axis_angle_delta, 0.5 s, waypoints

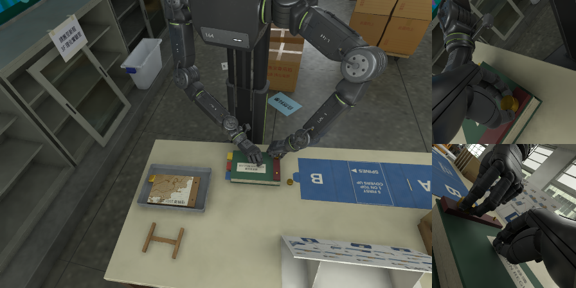R 329 231 826, 23 46 -86, 39 77 51, 0, tips 14 40 102, 21 44 105, 5 42 104, -8 35 51, -18 34 46. L 270 290 840, 0 -1 -100, 1 100 -1, 16, tips 9 -25 104, 20 -54 105, 4 -53 104, -8 -36 47, -18 -35 43. Base. Camera 942 424 1720, -55 -35 -76, -45 89 -8

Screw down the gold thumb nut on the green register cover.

right position: 0.0 -0.1 -0.8; rotation: -0.78 0.62 -0.11 0.7; thumb: 0.0 0.1 0.0; index: -0.2 -0.5 -0.2; middle: 0.0 -0.6 -0.1; ring: 0.0 0.0 0.0; little: 0.0 0.0 0.0
left position: 0.0 0.0 -0.1; rotation: 0.04 0.26 -0.96 1.0; gripper: 2.0; thumb: 0.0 0.1 0.0; index: 0.0 -0.2 0.0; middle: 0.0 -0.3 0.0; ring: 0.0 0.0 0.0; little: 0.0 0.0 0.0
base: 0.0 0.0 0.0
